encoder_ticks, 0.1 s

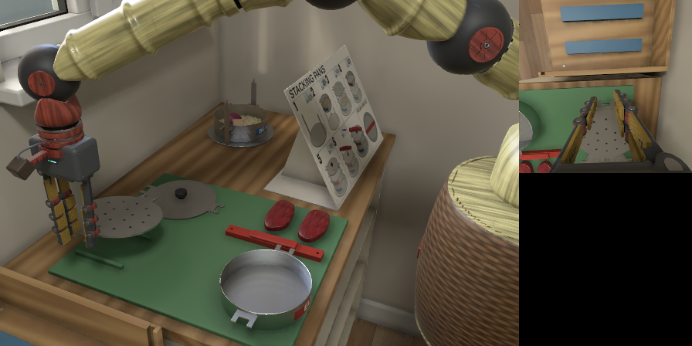R joints -35 64 -8 60 0 63 118, 694 468 124, 1 1 -100, 99 12 2, 35. Torso joints 229. Base. Camera 119 877 626, 42 -75 -51, -87 -50 2
1649,2771,1960,2731,2050,2760,3390,35,229,0,0,2048

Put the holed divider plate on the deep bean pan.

1647,2759,1958,2733,2048,2778,3393,0,229,0,0,2048
